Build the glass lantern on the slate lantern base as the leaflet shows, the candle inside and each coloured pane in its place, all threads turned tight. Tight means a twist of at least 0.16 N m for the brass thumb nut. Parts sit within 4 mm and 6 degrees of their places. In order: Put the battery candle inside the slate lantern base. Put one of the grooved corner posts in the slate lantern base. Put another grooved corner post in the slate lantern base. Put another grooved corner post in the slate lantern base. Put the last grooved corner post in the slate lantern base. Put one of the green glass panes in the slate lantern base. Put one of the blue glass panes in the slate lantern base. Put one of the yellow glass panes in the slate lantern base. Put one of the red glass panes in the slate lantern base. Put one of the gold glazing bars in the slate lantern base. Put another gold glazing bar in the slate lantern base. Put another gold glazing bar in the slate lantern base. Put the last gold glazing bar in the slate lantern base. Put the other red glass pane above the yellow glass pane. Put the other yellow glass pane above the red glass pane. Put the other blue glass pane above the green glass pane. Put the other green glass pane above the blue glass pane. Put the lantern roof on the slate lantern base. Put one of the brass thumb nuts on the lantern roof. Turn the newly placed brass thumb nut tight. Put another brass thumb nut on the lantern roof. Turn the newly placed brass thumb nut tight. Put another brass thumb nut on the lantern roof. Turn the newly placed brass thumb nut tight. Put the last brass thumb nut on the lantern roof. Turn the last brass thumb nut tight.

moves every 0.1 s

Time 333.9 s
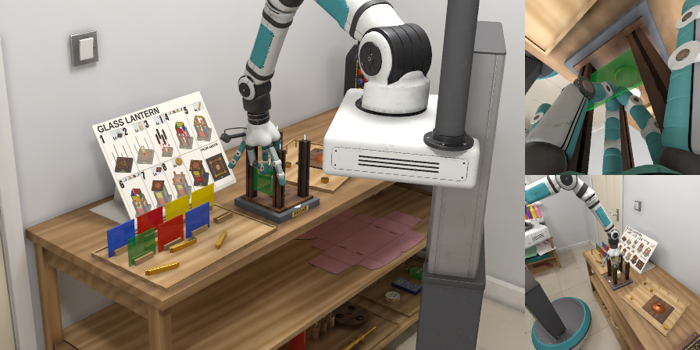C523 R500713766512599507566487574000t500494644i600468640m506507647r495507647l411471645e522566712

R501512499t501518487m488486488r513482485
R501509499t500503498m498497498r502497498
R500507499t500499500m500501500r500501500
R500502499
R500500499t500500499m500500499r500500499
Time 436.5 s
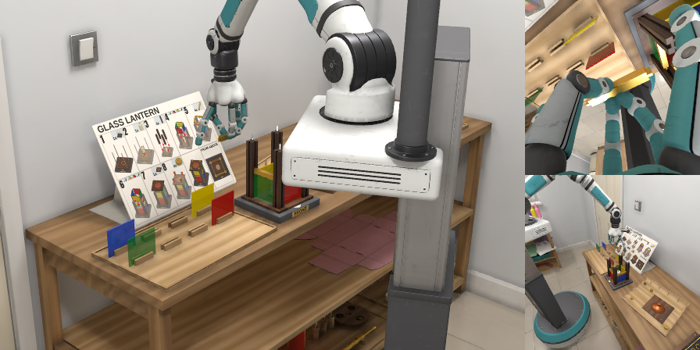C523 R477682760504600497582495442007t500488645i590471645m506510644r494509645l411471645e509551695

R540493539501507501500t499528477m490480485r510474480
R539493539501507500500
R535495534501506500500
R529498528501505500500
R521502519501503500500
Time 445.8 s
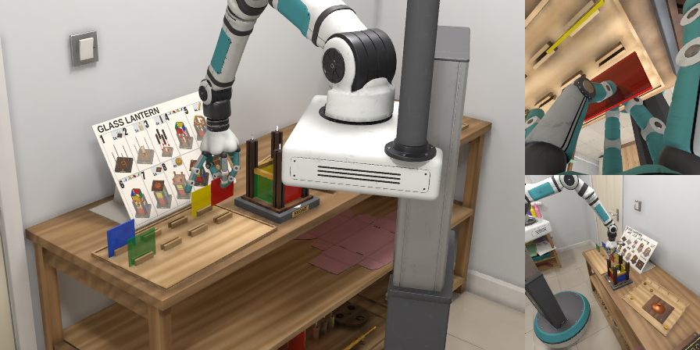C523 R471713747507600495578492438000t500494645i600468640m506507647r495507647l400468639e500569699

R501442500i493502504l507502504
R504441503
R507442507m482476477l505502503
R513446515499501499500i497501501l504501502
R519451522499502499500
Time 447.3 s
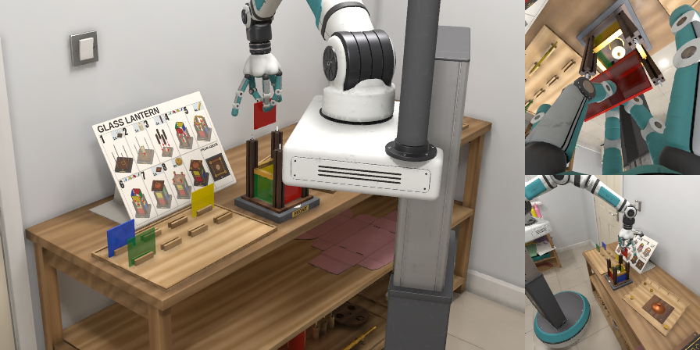C523 R499672784509599491573487433000t500494645i590471645m506507647r495507647l410471645e520560705

R501507499
hold
Rm482477478r519473474l501500500
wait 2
R501501498
R501503499499501501500
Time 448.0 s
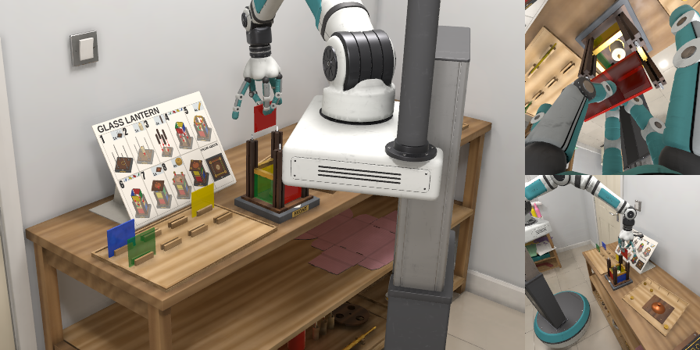C523 R500674784509599491573487433000t500494645i590471645m506507647r495507647l411471645e520561705

R501505499
R500504499499501501500
R500505498
R501505498
R501504499
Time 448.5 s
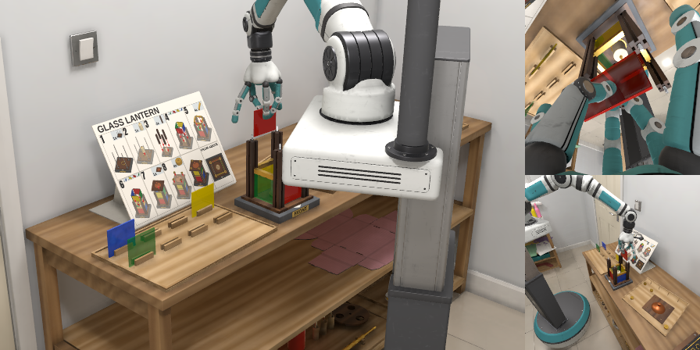C523 R499678784508599489572487432000t500494645i590471645m506507647r495507647l411471645e520564707

R501504499
R501504499
R501504499
R500504499
R500503498
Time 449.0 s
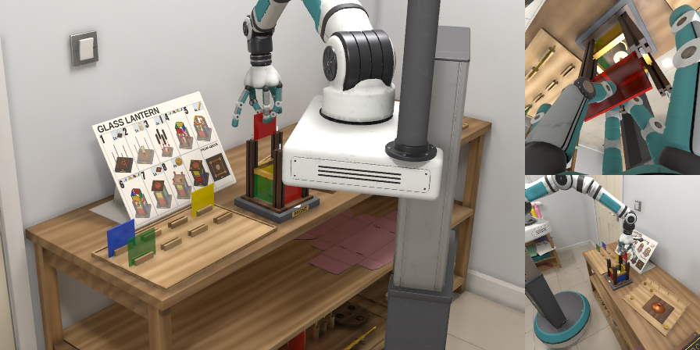C523 R499680784508599489572487432000t500494645i590471645m506507647r495507647l411471645e520566707

R501501498
R501499499
Rm482478479r519473473
hold
R501503499
R501512499
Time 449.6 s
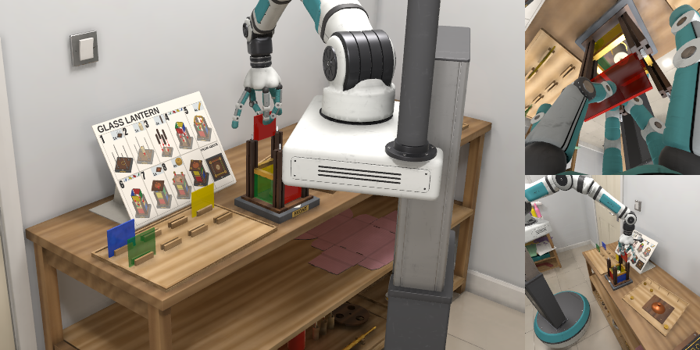C523 R499682784508599489572487432000t500494645i590471645m506507647r495507647l411471645e520566708

R501522499
R500530498
R500530498
R501522499
R501515499t500518488m490487490r512484487
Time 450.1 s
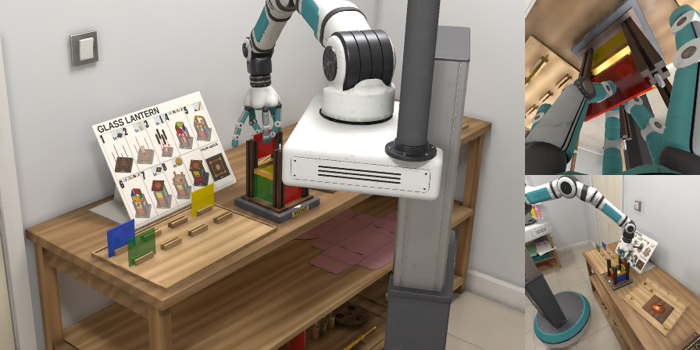C523 R499696784508599489572487432000t500494645i590471645m506507647r495507647l411471645e519576710

R501510499t500502499m499499499r501498499
R500506498t500499500m500501500r499500500
Rr500500499
R501500499t500500499m500500499r500500499
Rt500500499m500500499r500500499
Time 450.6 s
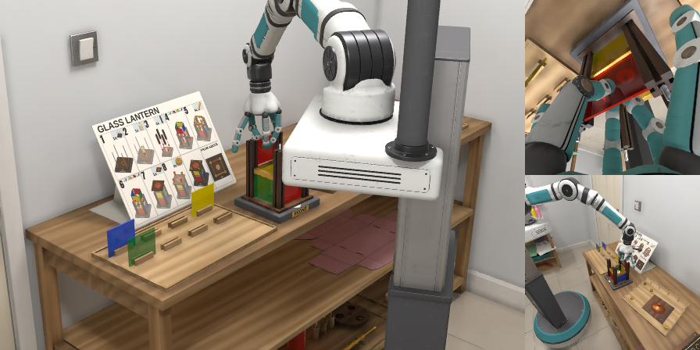C523 R499699784508599489572487432005t500491646i590471645m507509648r494509648l411471645e519579711

Rt500496499m502502499r498502499
Rt500493500i511496494m502503499r497504499l489496494
Rt500492501i513496492m501502499r498503499l484495491
Rt500497502i513496492l483494489
Rt500500501i512496492l488496491
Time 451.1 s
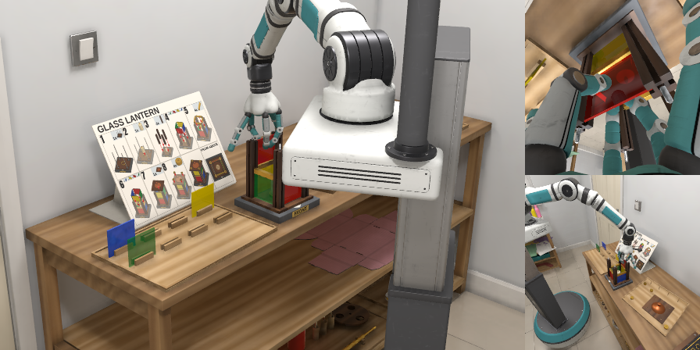C523 R500699784508599489572487432015t500484646i601467638m509512646r491512647l397467637e519579711

Ri509497494l491497493
R500494498i508497494l494498495
R500486498
R501476499l499500499
R501467499i502499498l498500498
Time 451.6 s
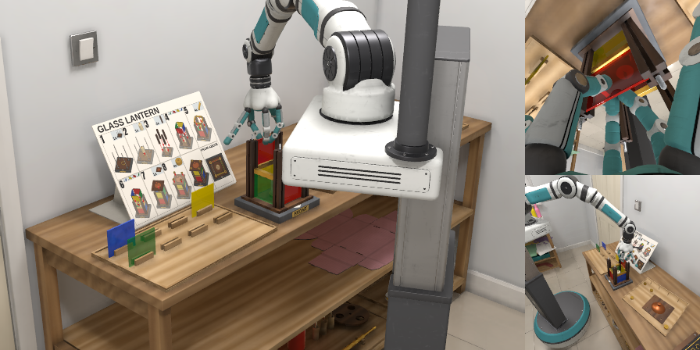C523 R499696784508599489572487432014t500485647i611464631m509512646r491512647l389464631e519575710

R499465497t500498500m501502500r499501500
R494470495l497499497
R485479490500499500500i501500499
R473489484501498500500
R464498478501498501500
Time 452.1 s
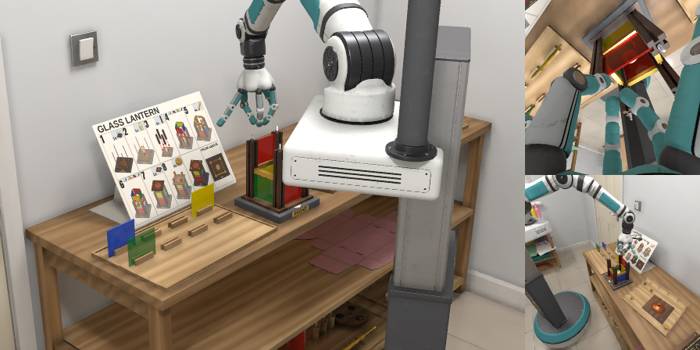C523 R493681780508599491573488433017t500483647i612464630m510513646r490513647l389464631e517564705

R458506474501497501500i502500498
R456513473501497501500
R456521474501497500500
R460527475501498500500i503499497
R463532477501498501500
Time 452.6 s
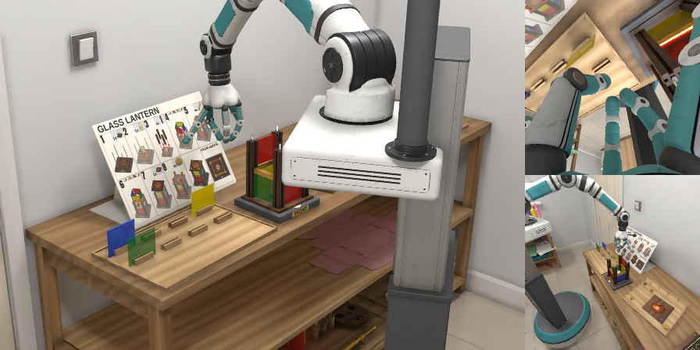C523 R470690767508599493576489436017t500483647i611464631m510513646r490513647l388464630e504566701

R468537480501498501500
R474542484501498501500i502499498
R481542488
R490538492
R496531496501500501500i500500499
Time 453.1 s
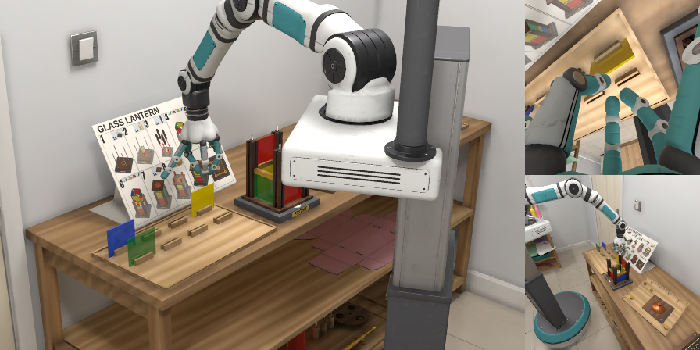C523 R457712759508600494578490438017t500483647i613463629m510513646r490513647l388464630e495582700

R500522498
R500512499
R500504500i502499498
R501500499i502499498
hold
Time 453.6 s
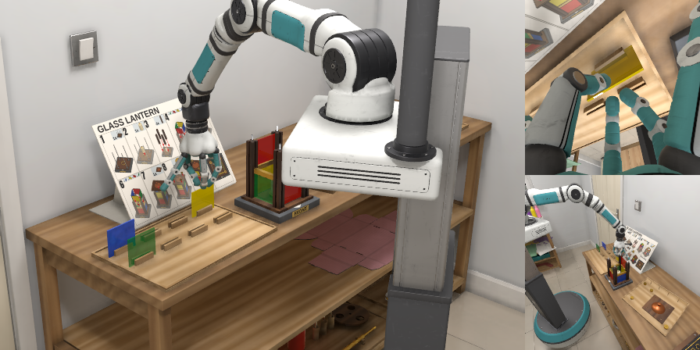C523 R456719759507600494578491438017t500483647i610464632m510513646r490513647l388464630e495587701

Ri504499496
R501501499i504499496
R501506499
R500511498
R500513499
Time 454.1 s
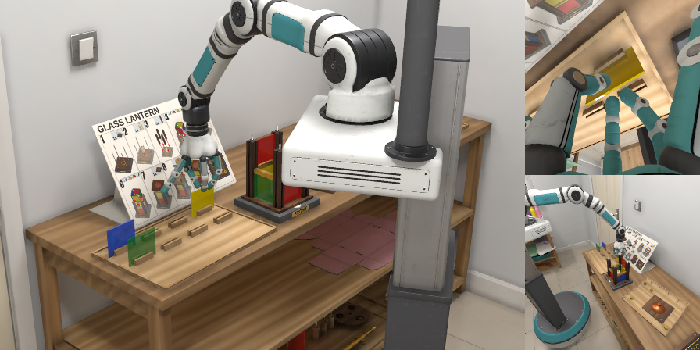C523 R457722759507600494578491438017t500483647i610464632m510513646r490513647l388464630e494590701

R501512499t500503500i503499497m498498500r502497500l499499499
R501510499t500505500m497497500r503496500
R500506499t500505500m497496500r503496500
R500502499t500505500m497496500r503495500l499500499
Rt500505500i502499498m497496500r503495500
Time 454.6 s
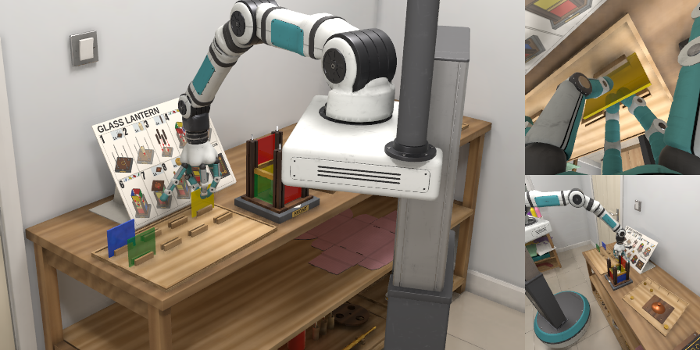C523 R456727759507600494578491438008t500488647i611464631m508510647r493509647l388463629e494595701

Rt500505500m497496500r504495500
Rt500502500m496495500r505495502
Rt500500499m495494501r502499498
Rt500513492i500500499m492490492r509489490l500500499
Rt500525482i498501502m486482482r516480479l502501502
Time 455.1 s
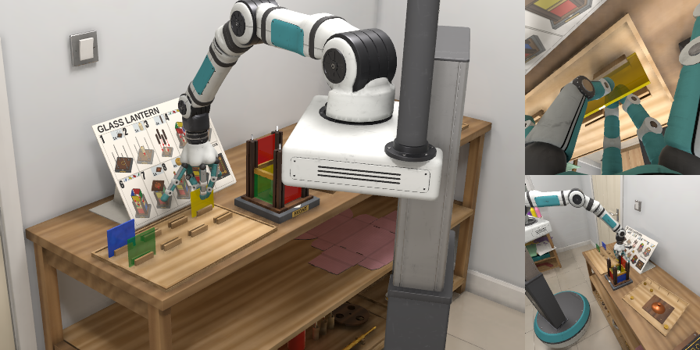C523 R456727759507600494578491438002t500490647i611464631m506506650r494506649l389464631e494595701

R501499499t500534472i495502504m481476471r521474472l505502504
R501494499t500531474i494502505m481476474r520474474l506502505
R501484499i494502505l506502505
R501476499i494502505l506502505
R501472499500498500500r519473474
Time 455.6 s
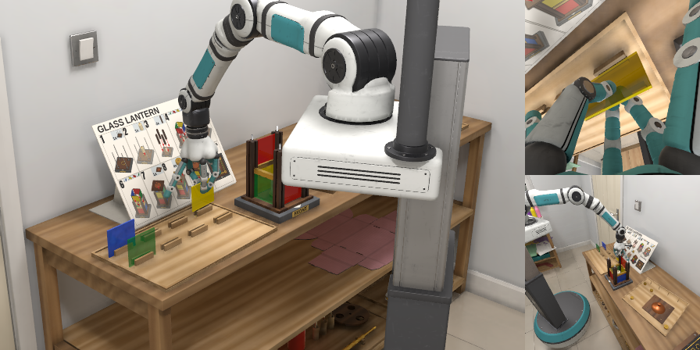C523 R457722759507600495578491438000t500494645i603467638m506507647r495507647l397467638e495589701

R505472499500493500500
R511473500500485501500
R519473501500476503500
R525469502500467503500
R528465502500461503500
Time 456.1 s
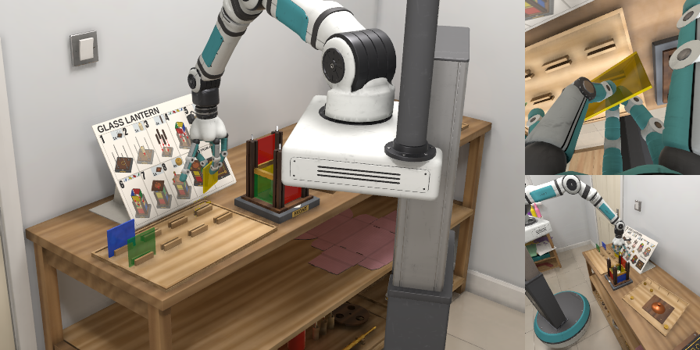C523 R464707760505600497595494469000t500494645i600468640m506507647r495507647l400468640e499573700

R530464502500459503500
R531465501500458503500m481476477r519473473
R531466501500458503500
R530467502501458502500
R530468502502458502500
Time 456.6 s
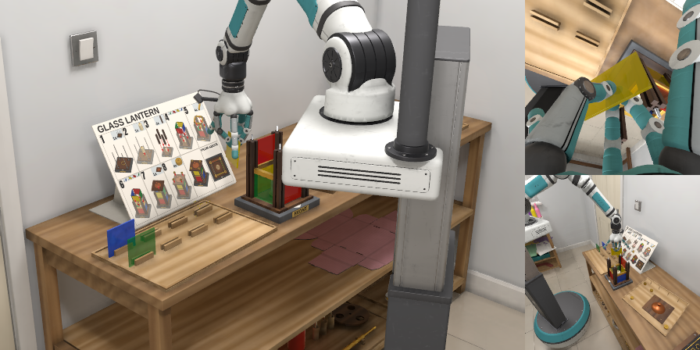C523 R480689762500600501589499545000t500494645i600468640m506507647r495507647l400468640e511553697

R530469502502458501500
R531469502502458501500
R531471502502457501500r519472472
R531473502503457501500
R530474501504458500500
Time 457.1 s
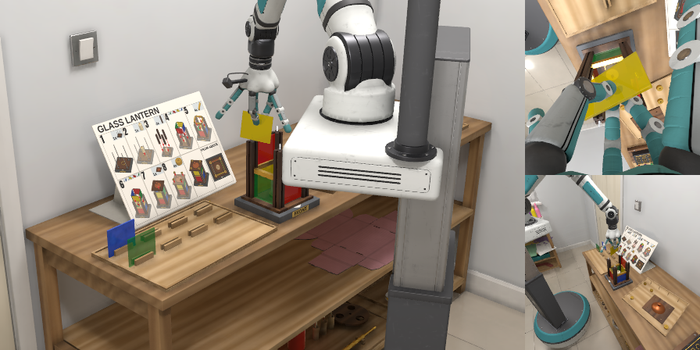C523 R494675764496600503537498593000t500494645i600468640m506507647r495507647l400468640e523540692

R531476501504458500500
R531479501504458499500
R530482502505458499500
R529488502505459499500
R528497502505462499500
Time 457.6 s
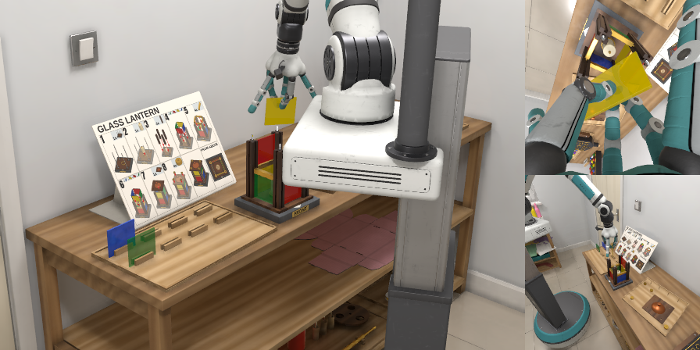C523 R512664766491599508454489588000t500494645i600468640m506507647r495507647l400468640e533532687

R523508501504469499500
R514518500503480499500
R506522499502490499500t501529476m481477477r520472471
R502519499501496499500
R501512499
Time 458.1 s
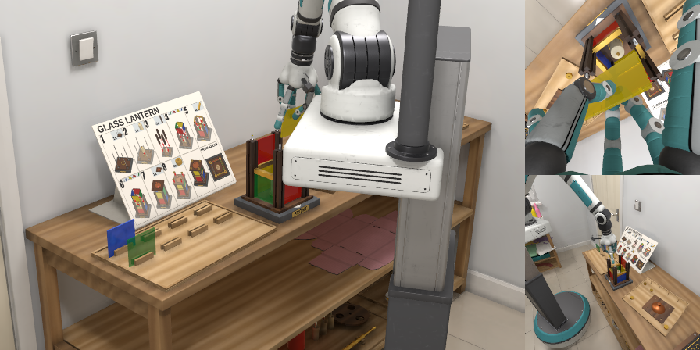C523 R519672767490599509427486567000t500494645i600468640m506507647r495507647l400468640e535536691

hold
R500500499
hold
hold
hold
Rt501529476m482478478r520471470
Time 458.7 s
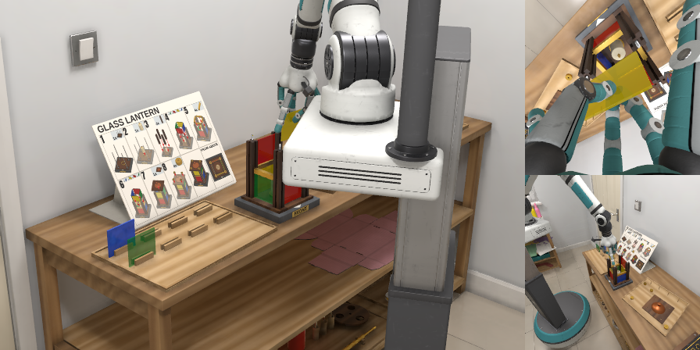C523 R519674767490599509427486567000t500494645i600468640m506507647r495507647l400468640e535537692

R500501498500500499500t501529476
R500503498500501497500t501529476
R500505499500501496500t501529476
R500504499500501497500t501529476
R500504499t502529476
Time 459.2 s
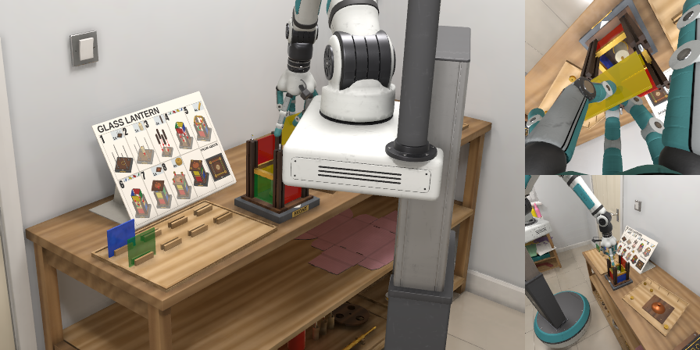C523 R519676766495599509428490568000t500494645i600468640m506507647r495507647l400468640e534538693

R500504499t502529476m482478479
R500505499t502529476
R500505499t502529476
R500504498t502529476
R500504498t502529476r521471469
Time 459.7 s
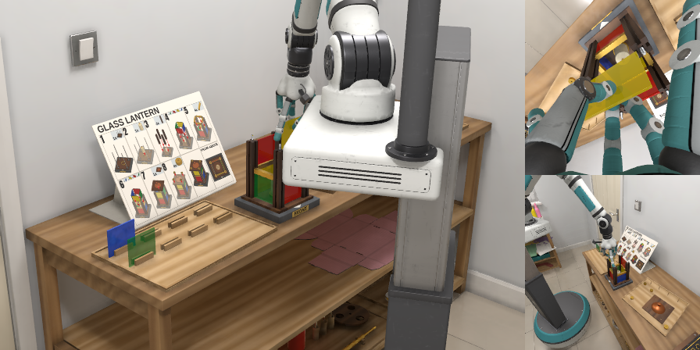C523 R519679767495599509428490568000t500494645i600468640m506507647r495507647l400468640e533540695

R500504499t502529476
R500503499t502529476
R501501499t502529476
Rt502529476
Rt502529476m482479479
Rt502529476
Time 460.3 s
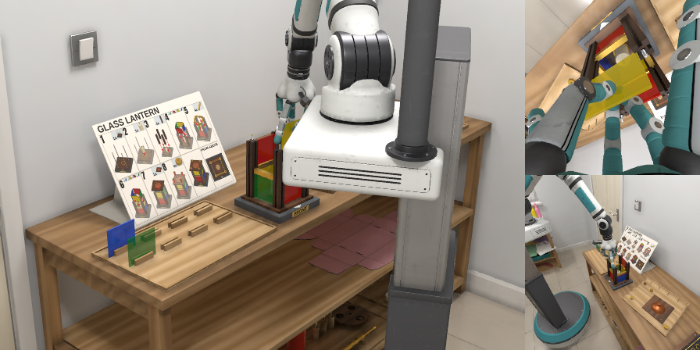C523 R519681767495599509428490568000t500494645i600468640m506507647r495507647l400468640e533541695

R500504499t502529476r521470469
R500513499t502529476
R500524499t502529476m482479480
R500531499t502529476r521470468
R500529499t502529476
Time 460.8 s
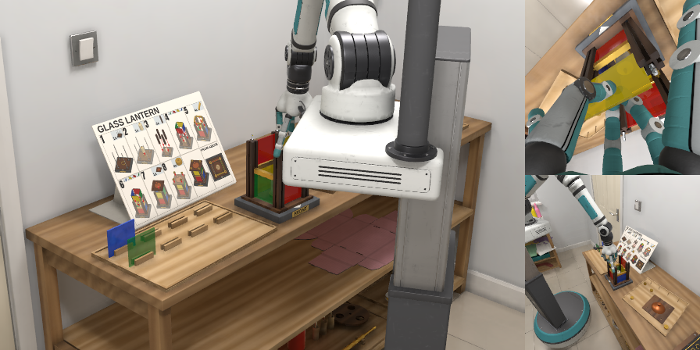C523 R519692767495599509428490568000t500494645i600468640m506507647r495507647l400468640e532547700

R500521498t502529476
R500514498t501516489m490489491r512483486
R500510499t500501500m500499500r500499500
R500506500t500499500m500501500r500501500
Rm500500499
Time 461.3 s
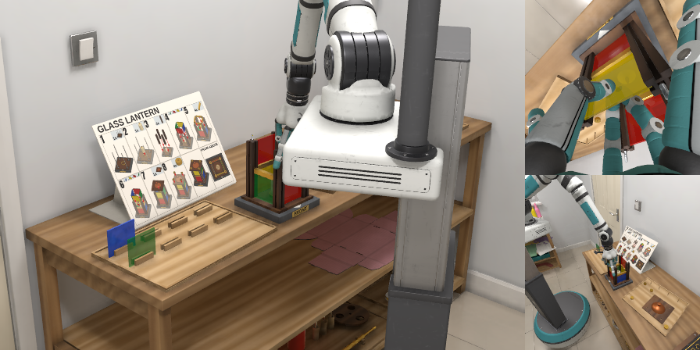C523 R519699767495599509428490568004t500492646i600468640m508509648r494509648l400468640e532553704

Rt500500499m500500499r500500499
Rt500499499m500500499
Rt500496499i501500499m502503499r498503499l499500499
Rt500493500i507498495r497504499l493498495
Rm501503499r497503499
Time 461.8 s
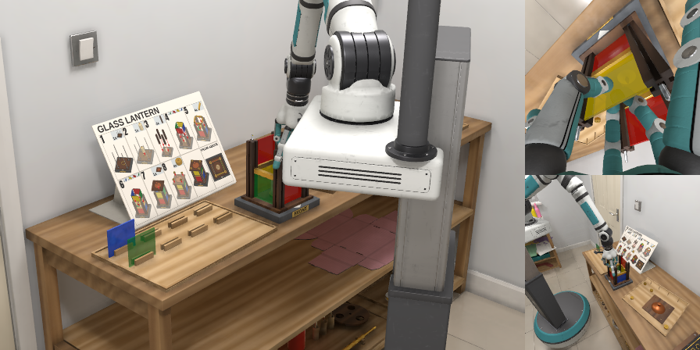C523 R519699767495599509428490568012t500486645i603467638m509511647r492511647l397467638e532553704

Rt500497501i508497493l492497493
Rt500500501i507497494m499501500l493497494
Ri506498494l494498494
hold
R500494499
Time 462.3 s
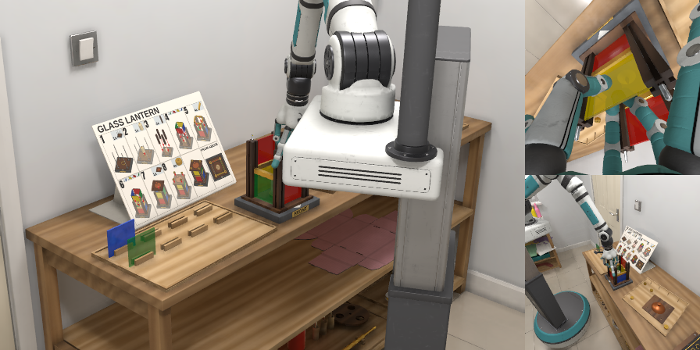C523 R519699767495599509428490568014t500485647i609465632m509513647r491512647l391465632e532553704

R500484499i504499496l496499496
R500472498i504499496l496499496
R500461499
R496459496t500498500m501501500r499501500
R488465492
